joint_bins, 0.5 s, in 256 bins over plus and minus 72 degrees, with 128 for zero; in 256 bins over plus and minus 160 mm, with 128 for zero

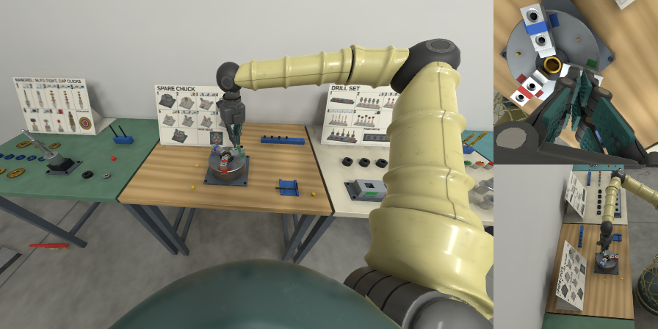R joints 118 41 70 111 -71 -82 54, 673 -115 1025, 0 0 -100, 21 -98 1, 3. Torso joints 575. Base. Head -15 45. Camera 129 -22 1426, 68 -18 -71, -26 -97 0

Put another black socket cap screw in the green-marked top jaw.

127 128 127 128 128 130 128 0 128 128 128 128 128 128
